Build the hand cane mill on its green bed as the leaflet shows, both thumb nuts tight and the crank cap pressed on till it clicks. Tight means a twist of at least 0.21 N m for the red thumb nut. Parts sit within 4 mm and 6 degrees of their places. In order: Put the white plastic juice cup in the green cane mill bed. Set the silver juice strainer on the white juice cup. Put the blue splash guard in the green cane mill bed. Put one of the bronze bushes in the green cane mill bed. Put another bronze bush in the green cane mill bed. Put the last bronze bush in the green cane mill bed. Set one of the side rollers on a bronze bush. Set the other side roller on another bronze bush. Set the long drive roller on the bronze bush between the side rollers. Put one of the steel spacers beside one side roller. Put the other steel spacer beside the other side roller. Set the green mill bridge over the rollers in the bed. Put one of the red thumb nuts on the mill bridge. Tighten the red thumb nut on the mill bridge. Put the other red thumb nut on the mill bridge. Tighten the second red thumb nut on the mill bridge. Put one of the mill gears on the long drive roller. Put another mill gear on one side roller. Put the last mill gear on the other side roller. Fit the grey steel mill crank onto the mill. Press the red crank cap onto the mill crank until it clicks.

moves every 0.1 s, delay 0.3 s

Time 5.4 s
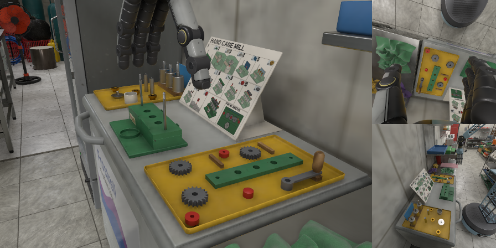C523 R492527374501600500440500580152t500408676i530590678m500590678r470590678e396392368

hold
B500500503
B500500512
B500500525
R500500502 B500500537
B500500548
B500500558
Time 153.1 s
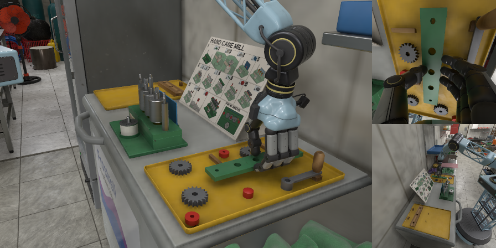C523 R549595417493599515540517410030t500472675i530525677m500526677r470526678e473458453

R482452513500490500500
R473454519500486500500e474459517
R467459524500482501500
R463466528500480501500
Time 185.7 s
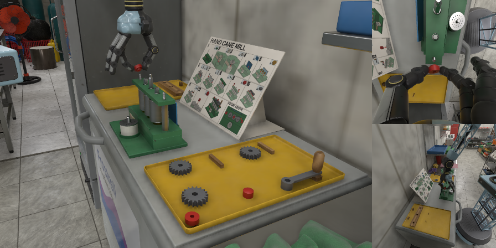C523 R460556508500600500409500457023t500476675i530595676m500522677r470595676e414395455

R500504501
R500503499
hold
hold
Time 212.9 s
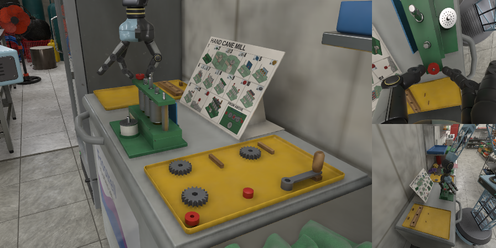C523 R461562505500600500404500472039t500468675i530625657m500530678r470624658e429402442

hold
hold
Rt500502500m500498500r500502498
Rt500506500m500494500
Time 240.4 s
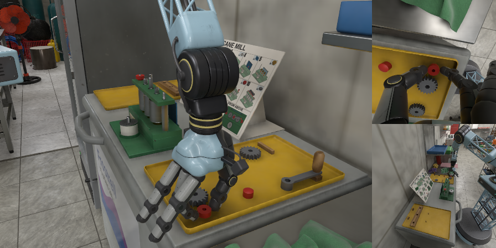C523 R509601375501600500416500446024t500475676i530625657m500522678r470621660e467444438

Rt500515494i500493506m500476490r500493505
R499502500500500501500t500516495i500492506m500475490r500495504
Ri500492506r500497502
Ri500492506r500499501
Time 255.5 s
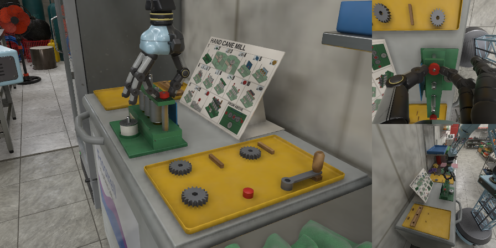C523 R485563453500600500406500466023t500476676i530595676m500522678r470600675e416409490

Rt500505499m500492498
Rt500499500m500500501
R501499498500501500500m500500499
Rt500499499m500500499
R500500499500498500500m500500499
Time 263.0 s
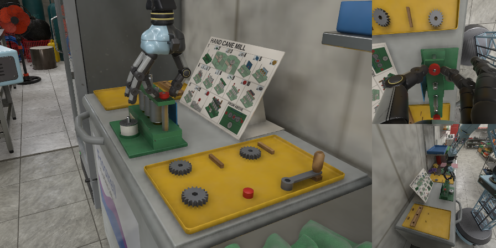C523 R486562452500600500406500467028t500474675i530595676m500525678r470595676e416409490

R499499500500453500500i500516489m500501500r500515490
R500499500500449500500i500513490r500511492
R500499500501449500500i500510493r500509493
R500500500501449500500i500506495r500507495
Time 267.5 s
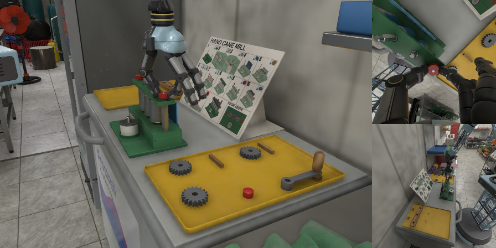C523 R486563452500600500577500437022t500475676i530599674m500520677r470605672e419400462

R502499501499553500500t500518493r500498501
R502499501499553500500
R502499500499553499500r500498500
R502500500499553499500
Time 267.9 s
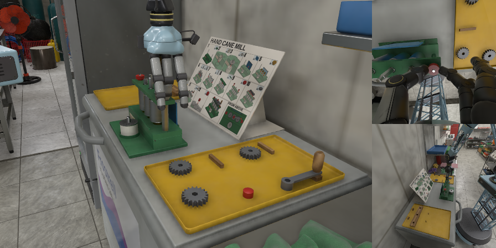C523 R485563452500600500511500401022t500476676i530595676m500520677r470599675e418402473

R502499500500552500500
R502499500500550500500m500473488r500498501
R502499500499542500500
R502499500499532500500
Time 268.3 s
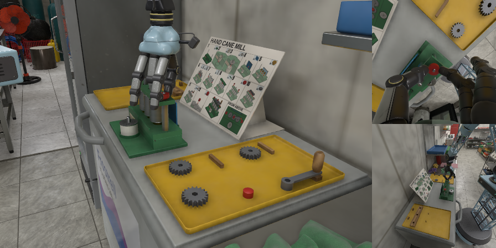C523 R485563453500600500438500421022t500476675i530595676m500521677r470597675e417406484

R502499500500518500500
hold
hold
Rt500513495m500479492
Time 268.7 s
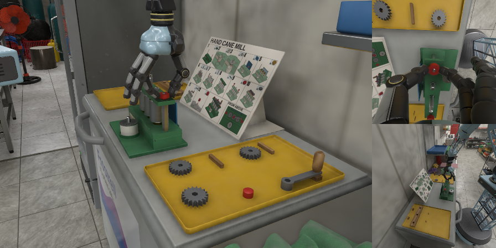C523 R485563453499600500407499462022t500476675i530595676m500521677r470595676e416410491

Rt500505499m500492498
Rt500499500m500499500
Rm500500499
Rt500499500
R500500499500498499500t500499500m500500499
R500499499500488499500t500497500m500501500
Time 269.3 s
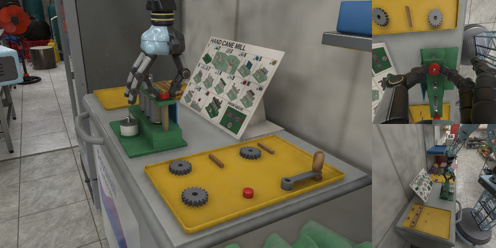C523 R486563453499600500405499468025t500475676i530595676m500523678r470595676e416410492

R500498499500476500500t500494500i500510495m500506500r500510495
R500498499500463500500t500494500i500519490m500507500r500519490
R500499500500453500500i500519489m500505500r500519488
R500499500500449500500i500514490m500501500r500514490
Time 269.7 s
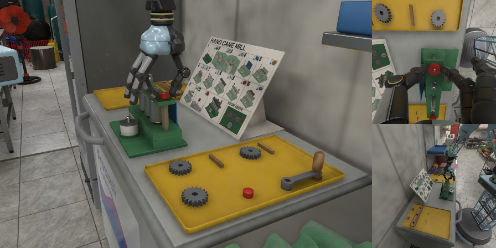C523 R486562452500600500412500452031t500472676i530597675m500526678r470597675e416408489

R501499500500449500500r500510492
R500500500501449500500i500507495r500512490
R500500500501448500500r500509492
R500499499500447500500i500505496
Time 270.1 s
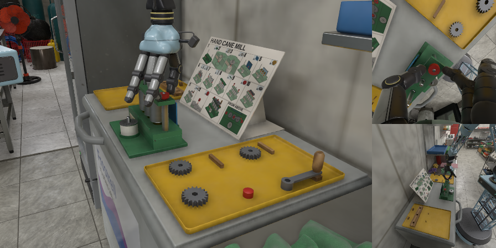C523 R486562452500600499466499406039t500468676i530614666m500530678r470615665e417404478

R501499500500447500500i500507494r500503497
R500500501501447501500r500503497
R500500500501448501500
R501500500501448500500
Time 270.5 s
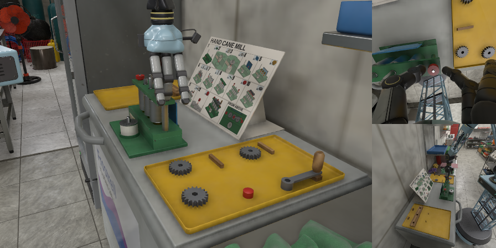C523 R486562452501600499542499409039t500468676i530621660m500530678r470621660e418400467

R500500500501447500500r500503497
R500499500501447500500
R500499500501448500500r500503497
R500500501500448500500r500503497
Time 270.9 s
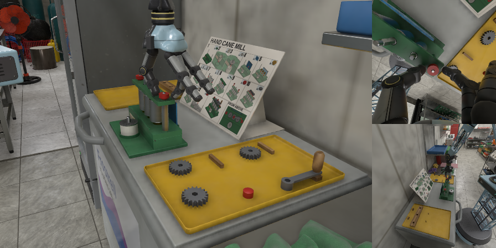C523 R486562453500600500594500466039t500468676i530625657m500530678r470620661e420399457

R500500501500447500500r500503497
R500500500501447500500r500503497
R499500500501448500500r500503497
R499501500501448500500
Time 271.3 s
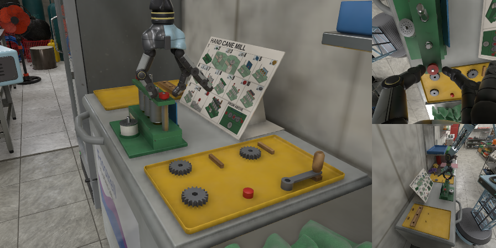C523 R486562453500600500595500532039t500468676i530625657m500530678r470618663e420398451

R500501501500450500500
R500501500500459500500
R500501500500470500500
R499501499500484500500r500506495
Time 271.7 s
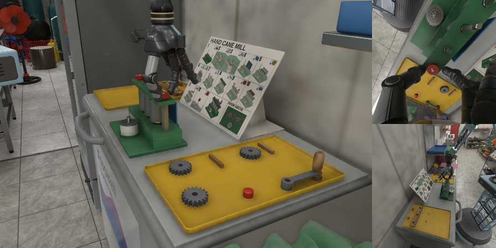C523 R486562453500600500536500593039t500468676i530625657m500530678r470616665e422398440

hold
R500500500r500505496
R500500501501500500500r500505496
Rr500505496
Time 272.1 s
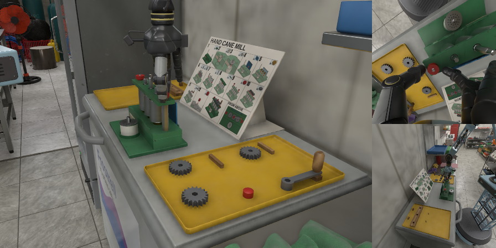C523 R486563453500600500508500600039t500468676i530625657m500530678r470617664e423398437

Rr500505496
Rt500501500m500499500
Rt500505500m500496500
Rt500508500m500492500
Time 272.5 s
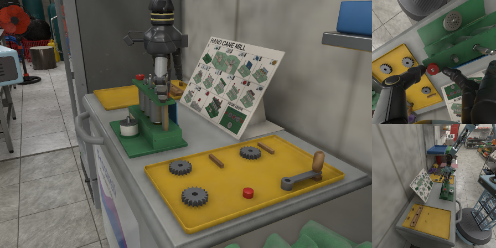C523 R486563453500600501508499600039t500468676i530625657m500530678r470623658e423398436

Rt500511500m500490500
R500500500500502500500t500499500m500489500
R500500500499511500500t500505498i500499501m500494498r500501499
R500500500499523501500t500514494i500496504m500482491r500498502
R500500500500537501500t500523491i500492507m500471485r500494505
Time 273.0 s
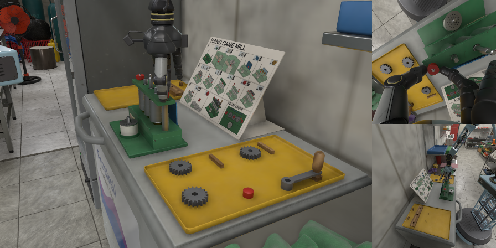C523 R486563453500600501509499600026t500473677i530625657m500523678r470623659e423398436

R500499500500546500500t500523491i500491507m500470485r500491507
R500499500499551500500t500525491i500492507m500468485r500491507
R500499501499552500500i500492506r500494504
R500499501500552500500t500524491i500492505
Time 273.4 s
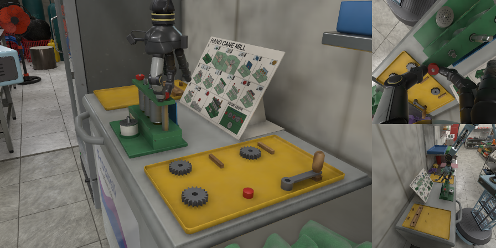C523 R486563453499600501547500588023t500474675i530619662m500521677r470618663e422398442

R500499502500552500500i500492505r500498501
R500499502499552500500r500495503
R501499502499551500500i500493504r500494503
R501498502499551499500
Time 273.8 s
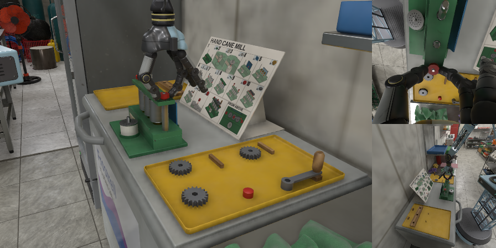C523 R486563452500600501595500531023t500475676i530608670m500521677r470609669e421398450

R501498502500552499500r500495502
R501499502500552500500i500497501r500494503
R502499502500552500500i500497501r500494503
R502499501499552500500i500497501r500494502
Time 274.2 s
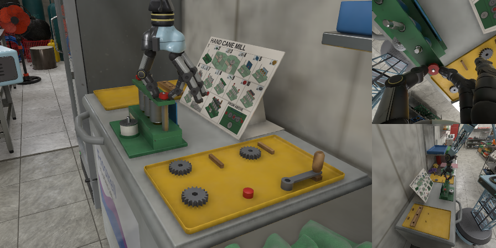C523 R486563452500600500591500458023t500475676i530601674m500521677r470603673e420399459

R502498501499552499500i500496502
R503499501499552499500
R503499500499551500500
R503499500500545500500
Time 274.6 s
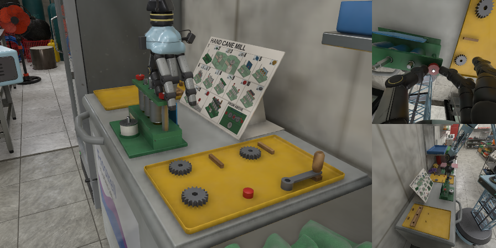C523 R485563452500600500536500407023t500475676i530597675m500521677r470595676e419401469

R503499500500539499500
R503499499499533499500
R503499499499530500500
R501499500500529500500
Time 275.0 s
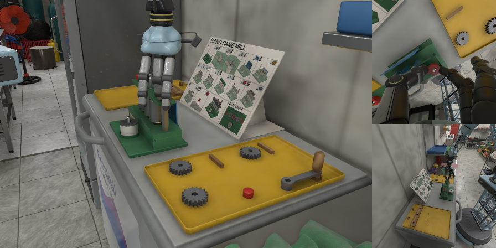C523 R485563453500600500469500405022t500476675i530595677m500521677r470594676e417404478

R501499500500529500500
R500499500500528500500
R500499500500528500500
R500499500500527500500
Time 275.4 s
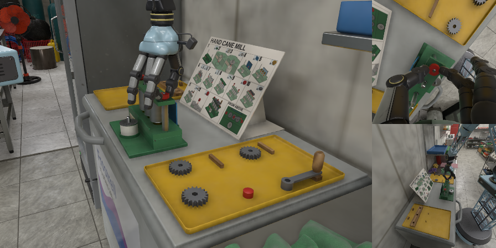C523 R486563452500600500431500427021t500477675i530595677m500521677r470594676e417407485

R500499501499524500500
R500499501500515500500
R500499501500507500500
hold
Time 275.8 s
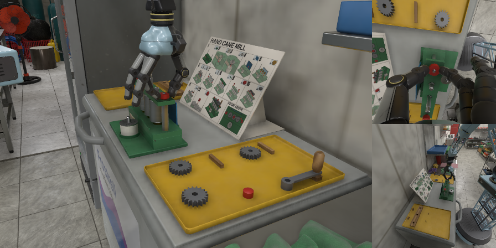C523 R486563452500600500411500455021t500477675i530595677m500521677r470594676e417409489

hold
R500499500
hold
hold
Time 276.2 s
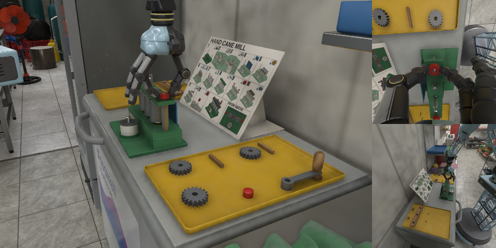C523 R486563452500600500406500467022t500477675i530595677m500522677r470594676e416410492

hold
Rt500517493m500472488
Rt500507498m500489497
Rt500499500m500500501
R500499500500502500500m500501500
hold
Rt500500499m500500499
R500499500t500498500i500504498m500501499r500504498
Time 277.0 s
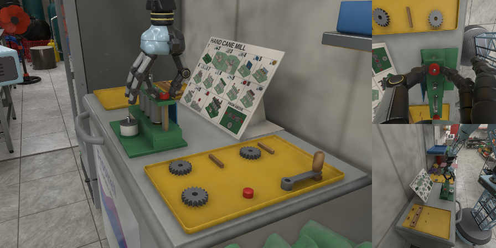C523 R486563452500600500406500467025t500475676i530595677m500523679r470594676e416410492

R500496500t500493500i500511494m500506499r500512495
R500488500t500489500i500517491m500510499r500519490
R500482500500499500500t500488500i500518489m500512500r500516490
R505483498500494500500t500491500i500514490r500516489
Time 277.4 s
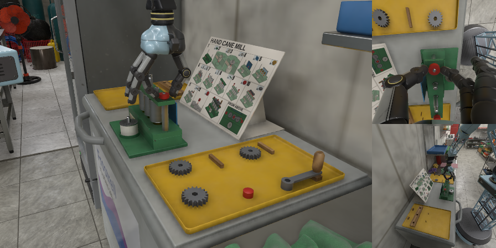C523 R486562452500600500405500468030t500472676i530599675m500526678r470599674e416410492

R511488498500486500500i500510492r500512491
R520497495500476500500i500509493r500508493
R527505494500468500500
R532511493501463500500r500503498
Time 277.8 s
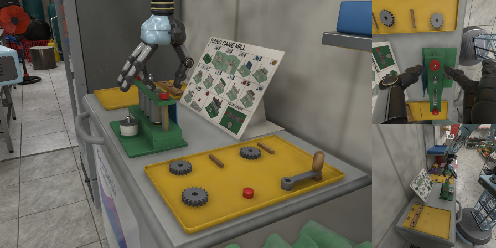C523 R488555452500600500409500459053t500461676i530618662m500537678r470620661e413407489

R533513493501461500500i500501499
R532513493501461499500i500502498
R532512493500461499500
R532513493500461499500
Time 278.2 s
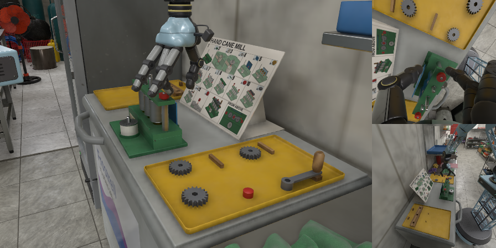C523 R500559449499600500441499419054t500460676i530623659m500538678r470625657e424410482

R533513493501461499500i500503497
R532514493501462500500
R532513493501462500500
R532513493501461499500
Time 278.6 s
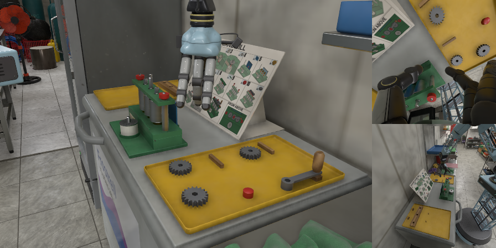C523 R514565446500600499496499400054t500460676i530622659m500538678r470625657e436415473

R533513493501461499500
R532513492501461499500
R532514493501461499500
R532514493501462499500
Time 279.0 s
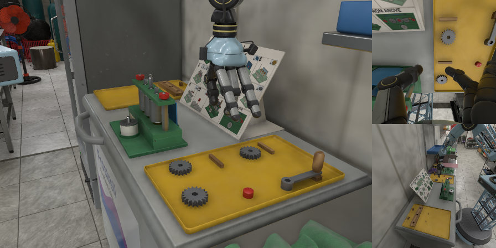C523 R528570443499600500551500414054t500460676i530622659m500538678r470625657e447422464

R531515493500463499500
R526519495500469499500
R519522496501477499500
R510523498501487499500
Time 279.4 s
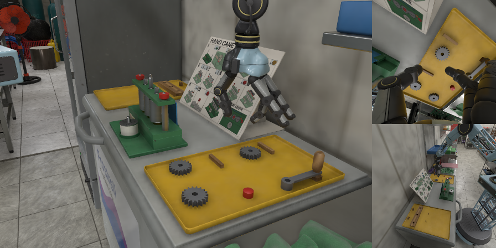C523 R542576440499600500589500455054t500460676i530622659m500538678r470625657e457430454

R503521499
R500513500
hold
R499500500
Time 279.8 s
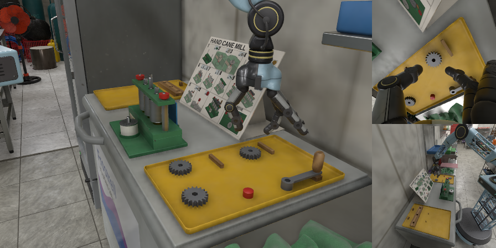C523 R547586439500600500597500476054t500460676i530622659m500538678r470625657e463438450

hold
hold
hold
hold
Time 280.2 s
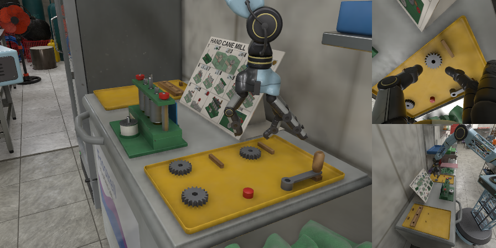C523 R547587439500600500597500476054t500460676i530622659m500538678r470625657e463438450

R500511500t500496500m500504500
R499522499t500494500m500505500
R499527499t500495500
R500524500
R499520500
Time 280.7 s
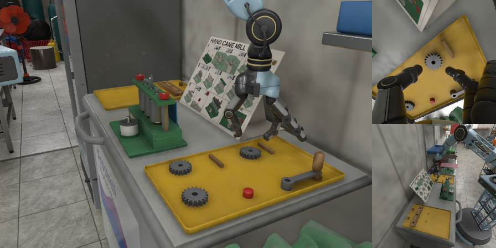C523 R547591439500600500597500476060t500458676i530622659m500541678r470625657e465441449

R499515500
R499508500
R500503500
Rm500501501
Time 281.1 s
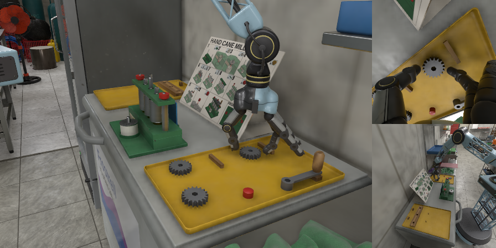C523 R546600439500600500597500476064t500455676i530622659m500542678r470625657e468447449

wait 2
Rm500502501
R499502500
R499502500500500501500
Rm500503501
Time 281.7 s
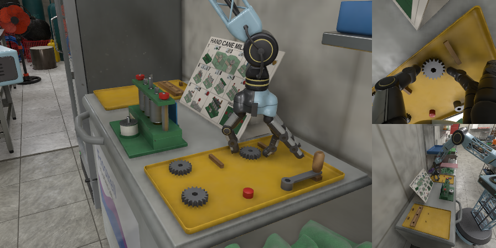C523 R547601439501600500597499476064t500455676i530622659m500542678r470625657e468447449

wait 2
R500501500t500503500i500502498m500497500
Rt500507500m500493500
Rt500510500m500490500
Rt500503500i500503497m500488500
Rt500502500i500503497m500497500r500499501
R499501500t500507498i500499500m500489497r500496504
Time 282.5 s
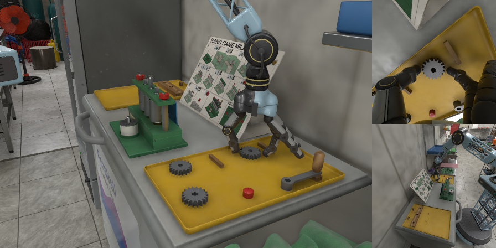C523 R547601439501600500597499476060t500457676i530622660m500541678r470625657e468447449

Rt500513497i500496503m500482495r500492507
Ri500494505m500481495r500492507
Rt500515497i500495504m500479495r500492507
Ri500496503r500492506
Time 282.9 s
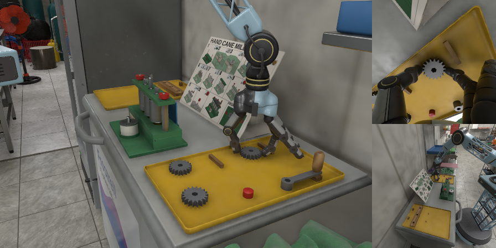C523 R547601439500600500597500476053t500461676i530616664m500537677r470621660e468447449

R499499500r500493505
R500491500i500497502r500496503
R500481500
R498469501
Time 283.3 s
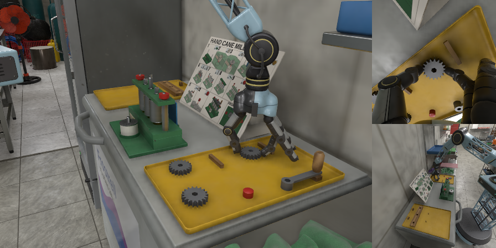C523 R546601439500600500597500476052t500462676i530610669m500537677r470610669e468447449

R493461504500499500500
R482457511500496500500t500513497i500499501
R469457517500494500500
R460462522500492501500
